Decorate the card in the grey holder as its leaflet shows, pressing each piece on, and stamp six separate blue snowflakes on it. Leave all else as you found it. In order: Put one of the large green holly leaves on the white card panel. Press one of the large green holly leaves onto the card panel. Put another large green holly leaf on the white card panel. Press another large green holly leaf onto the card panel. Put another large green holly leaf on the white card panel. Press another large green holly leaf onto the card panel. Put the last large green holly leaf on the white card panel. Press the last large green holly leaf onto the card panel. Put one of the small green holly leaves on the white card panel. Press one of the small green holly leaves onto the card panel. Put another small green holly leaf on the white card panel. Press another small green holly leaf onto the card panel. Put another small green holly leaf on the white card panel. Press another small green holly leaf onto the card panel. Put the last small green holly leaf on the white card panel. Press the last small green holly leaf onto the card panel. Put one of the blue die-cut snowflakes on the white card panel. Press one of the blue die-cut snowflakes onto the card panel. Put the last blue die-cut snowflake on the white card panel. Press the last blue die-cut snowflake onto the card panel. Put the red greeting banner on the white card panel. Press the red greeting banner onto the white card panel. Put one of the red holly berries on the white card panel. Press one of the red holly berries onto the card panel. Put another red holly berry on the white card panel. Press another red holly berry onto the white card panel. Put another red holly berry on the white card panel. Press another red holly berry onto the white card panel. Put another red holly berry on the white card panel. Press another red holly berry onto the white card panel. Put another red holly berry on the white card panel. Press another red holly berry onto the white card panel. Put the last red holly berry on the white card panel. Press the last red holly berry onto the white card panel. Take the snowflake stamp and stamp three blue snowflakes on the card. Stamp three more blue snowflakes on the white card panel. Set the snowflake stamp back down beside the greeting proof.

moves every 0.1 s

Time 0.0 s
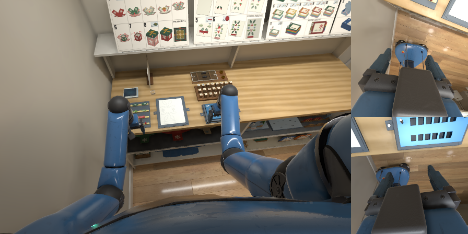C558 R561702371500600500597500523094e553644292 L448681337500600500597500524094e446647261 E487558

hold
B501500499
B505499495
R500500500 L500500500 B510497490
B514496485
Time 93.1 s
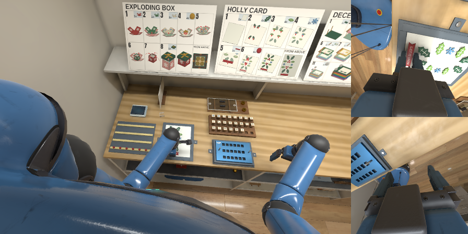C558 R632702309500600500592500462094e579644249 L495728329500600500509500600021e455652262 E523558

hold
L500496500
L500492499
L499495493
L499500487
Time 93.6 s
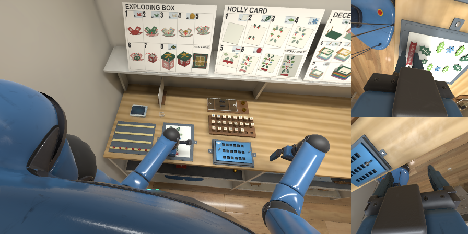C558 R632703309500600500592500462094e579644249 L495726327500600500509500600021e454652261 E523558

L499504490
L499506496
L500504499
hold
hold
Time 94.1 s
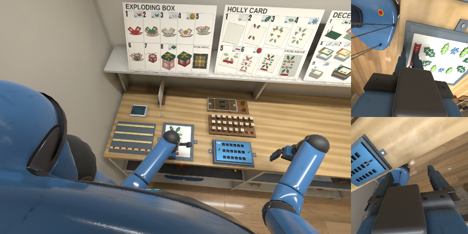C558 R632703309500600500592500462094e580644249 L495727325500600500509500600021e453652259 E523558

L500497500500500500500
L498490500500500500503
L489486502
L478487504
L467489507
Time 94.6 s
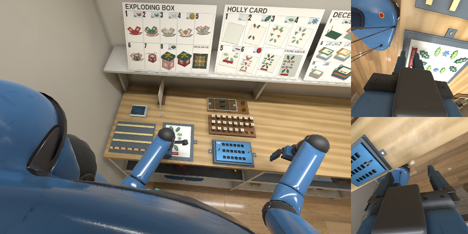C558 R632703309500600500592500462094e579644249 L488721327500600500509500600024e452652257 E523558

L460490509
L458493508
L458496509
L458500509
L459503509
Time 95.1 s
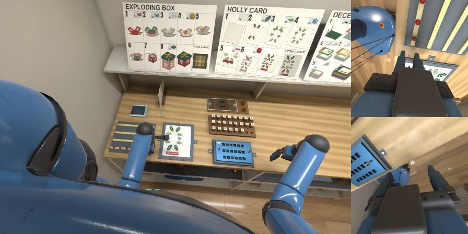C558 R632703309500600500592500462094e579644249 L465719331501600500509500600024e454651252 E523558

L467506507
L476507505
L487504503
hold
hold
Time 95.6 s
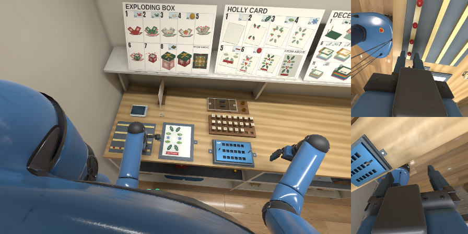C558 R632702309500600500592500462094e579644249 L456721333500600500509500600024e456651254 E523558

hold
L500506500
L500511500
L500510500
L500506500
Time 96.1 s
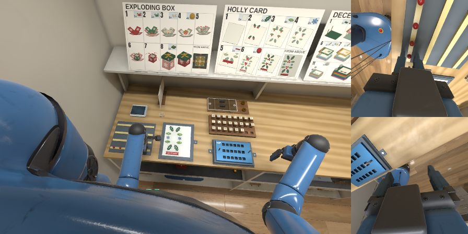C558 R632702309500600500592500462094e579644249 L456725333500600500509500600024e455652254 E523558

L500503500
hold
hold
L500499500500500500487
hold
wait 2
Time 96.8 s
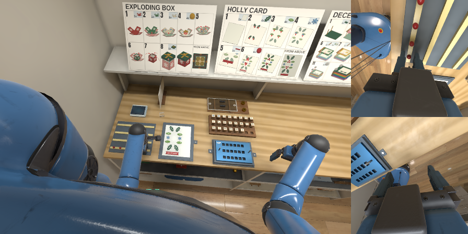C558 R632703309500600500592500462094e579644249 L456726333500600500509500600023e455652255 E523558

hold
hold
L500500500500500500497
hold
L500500500500500500495
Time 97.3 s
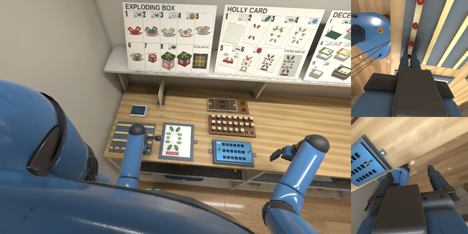C558 R632703309500600500592500462094e579644249 L456726333500600500509500600011e455652255 E523558

hold
hold
L500494499
L501488500
L510488506
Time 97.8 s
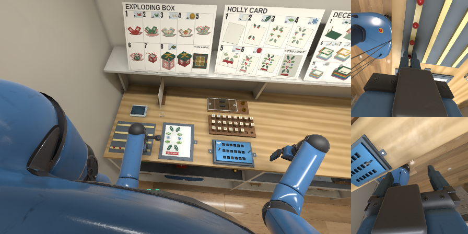C558 R632703309500600500592500462094e579644249 L457723333500600501509499600010e455652254 E523558

L520490512
L528492517
L534494520
L537497522
L537499522
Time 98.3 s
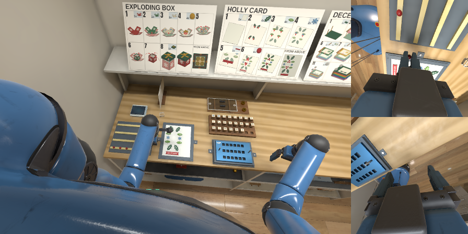C558 R632702309500600500592500462094e579644249 L473719343499600500509500600010e456652265 E523558

L537500522
L537501522
L537503521500500499500
L536506520
L529507517
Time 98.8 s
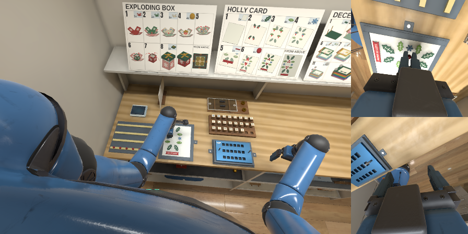C558 R632702309500600500592500462094e579644249 L493721355499600500509500600010e464649282 E523558

L520507512
L510504506
hold
hold
hold
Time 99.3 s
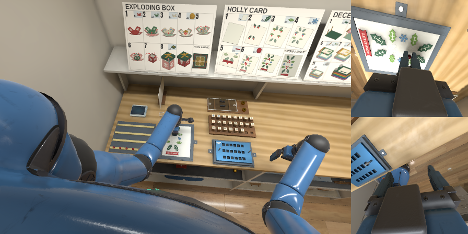C558 R632703309500600500592500462094e579644249 L499723358500600500509500600010e467648287 E523558

L500500500
hold
L501503500
L500507500
L500508500
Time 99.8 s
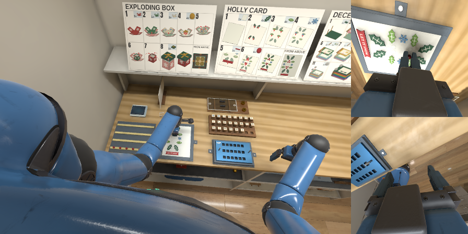C558 R632703309500600500592500462094e579644249 L499725358500600500509500600010e467648287 E523558

L500505500
L500503500500500500510
L500501500500500500507
hold
hold
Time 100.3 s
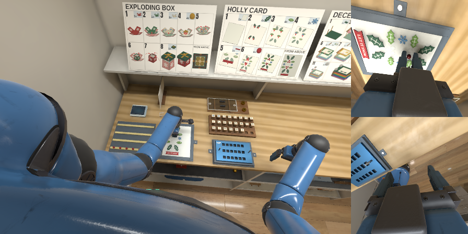C558 R632703309500600500592500462094e579644249 L499727358500600500509500600017e467648288 E523558

hold
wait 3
L500495500
L500492499
L499495494
L499501488
